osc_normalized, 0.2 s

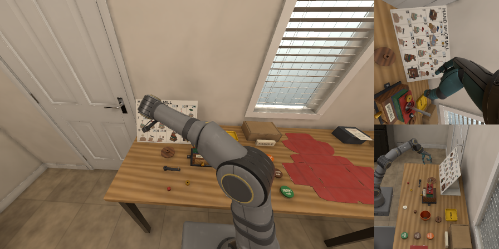R 488 259 289, 17 -47 -86, 94 34 0, 31, tips 13 9 104, 13 69 105, 5 37 62. Base. Camera 25 165 662, 78 5 -63, 6 -100 0

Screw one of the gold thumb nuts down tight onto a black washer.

[-0.027, -0.095, -0.123, -0.153, -0.071, 0.119, 0.23, 0.000, 0.000, 0.000, 0.000, 0.000, 0.000, 0.000, 0.000, 0.000, 0.000, 0.000, 0.000]
